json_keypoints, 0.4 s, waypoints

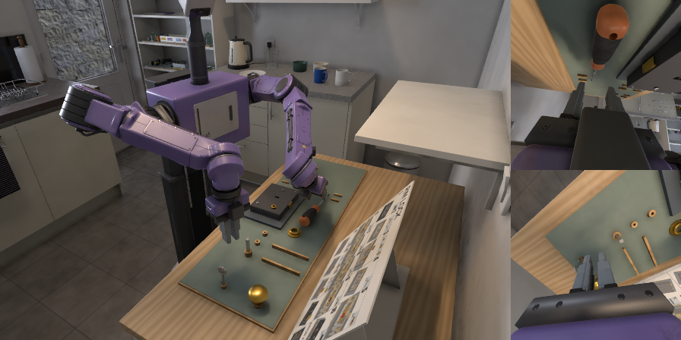R 496 -303 123, 0 0 -100, 20 98 0, 13. L 523 46 83, -12 65 -75, -98 -17 1, 41. Base. Camera 983 -720 679, -59 63 -50, 74 67 -3
{"right": {"points": [496.5, -303.3, 243.0, 492.9, -319.1, 122.9, 499.4, -286.4, 123.1]}, "left": {"points": [537.5, -32.4, 172.7, 492.7, 40.4, 83.2, 552.8, 51.1, 82.6]}, "base": [0.0, 0.0, 0.000]}

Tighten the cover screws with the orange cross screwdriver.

{"right": {"points": [512.5, -335.7, 237.2, 512.6, -351.9, 117.1, 512.2, -318.6, 117.2]}, "left": {"points": [539.7, -40.6, 163.0, 496.9, 34.7, 74.5, 557.2, 44.3, 74.6]}, "base": [0.1, 0.0, 0.000]}
